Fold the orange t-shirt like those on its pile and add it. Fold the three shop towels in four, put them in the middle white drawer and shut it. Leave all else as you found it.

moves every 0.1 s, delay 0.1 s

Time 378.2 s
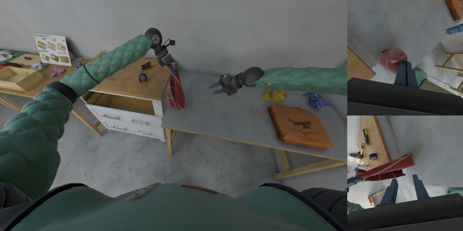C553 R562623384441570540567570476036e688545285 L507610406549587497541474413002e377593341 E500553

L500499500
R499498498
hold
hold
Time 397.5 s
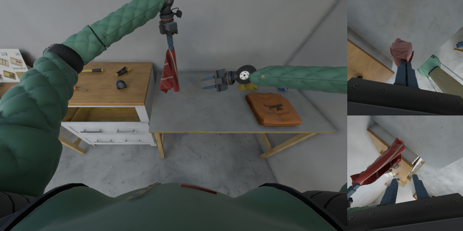C553 R546614387421551535521575437036e684549292 L501583427512599497550492414002e395562356 E500553

R483483509485510517500
R484483510484511518500e493515514
R485483512483512519500e494516512
R487482514483512519500e492520513
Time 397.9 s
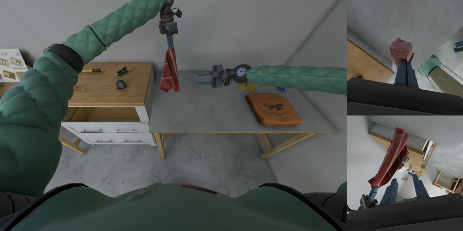C554 R539607391415538537491559420036e683552295 L501583427512599497550492414002e396562356 E500553

R489484515482512519500e492523512
R490485517480513520500e492524512
R492486518479513520500e492522512
R494489519479513520500
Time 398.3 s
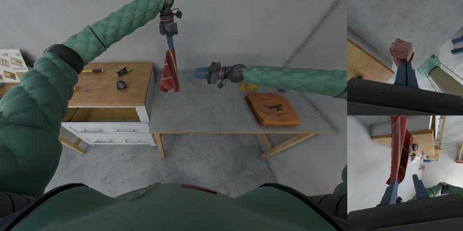C553 R535602399414524544462526411036e681559299 L501583427512599497550492414002e396563356 E500553

R495490520478513519500
R497493520477514520500
R499495521477514520500
R501500520475514519500e491523510
